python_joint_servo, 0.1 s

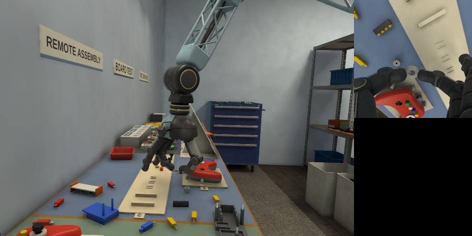R joints 53 53 28 110 -53 29 62, 594 -318 862, 2 -3 -100, 67 -74 4, 19, tips 0 -24 158, 30 98 175, 0 19 160, -30 103 173. Torso joints 615. Camera 775 347 1103, -26 -96 -11, -97 26 3
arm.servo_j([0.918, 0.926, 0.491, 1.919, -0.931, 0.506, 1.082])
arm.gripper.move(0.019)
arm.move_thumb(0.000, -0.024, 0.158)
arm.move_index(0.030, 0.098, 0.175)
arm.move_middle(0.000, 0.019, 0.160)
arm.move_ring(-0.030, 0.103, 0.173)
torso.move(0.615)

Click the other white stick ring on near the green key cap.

arm.servo_j([1.035, 0.941, 0.581, 1.956, -1.034, 0.534, 0.725])
arm.gripper.move(0.004)
arm.move_thumb(0.000, -0.019, 0.156)
arm.move_index(0.030, 0.095, 0.176)
arm.move_middle(0.000, 0.011, 0.157)
arm.move_ring(-0.030, 0.108, 0.170)
